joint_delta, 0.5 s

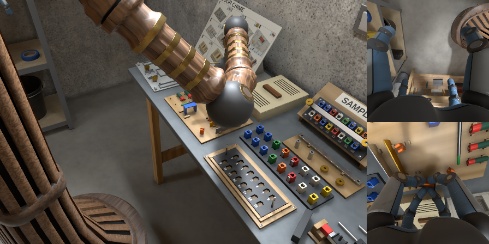R joints 74 48 -97 102 48 -93 25, 592 -368 58, 0 0 -100, 100 9 0, 20, tips 0 -21 175, 19 -6 176, -6 18 176, -20 3 173. L joints 3 75 94 125 -75 -96 -15, 293 653 277, 0 0 -100, 39 -92 0, 195, tips 0 110 179, 110 0 179, 0 -110 179, -110 0 179. Torso joints 532. Base. Camera -300 -779 788, 61 43 -66, 57 -82 0

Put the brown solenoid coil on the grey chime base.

R464506514514509474536482t500506497i485506491m506484491r509497496 L500499501499501501501500 B500500500
